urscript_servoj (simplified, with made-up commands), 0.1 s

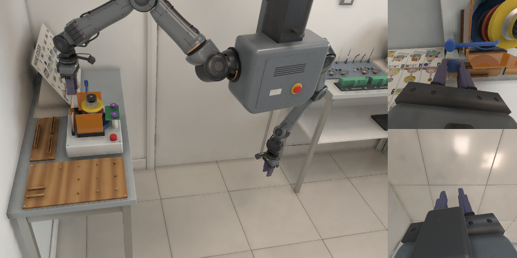R joints 26 34 -112 67 -14 -26 -156, 169 -269 343, 0 0 -100, -100 0 0, 30. L joints -32 147 -54 85 15 50 -163, 337 718 963, 0 0 -100, -91 40 0, 27. Torso joints 313. Base. Camera -1006 815 1777, 71 -35 -61, -39 -92 8
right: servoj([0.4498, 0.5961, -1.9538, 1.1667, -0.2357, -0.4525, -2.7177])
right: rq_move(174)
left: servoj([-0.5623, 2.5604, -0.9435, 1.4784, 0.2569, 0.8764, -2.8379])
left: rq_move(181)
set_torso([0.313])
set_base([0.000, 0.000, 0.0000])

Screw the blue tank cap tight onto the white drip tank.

left: servoj([-0.5630, 2.5608, -0.9442, 1.4780, 0.2589, 0.8763, -2.8385])
left: rq_move(141)
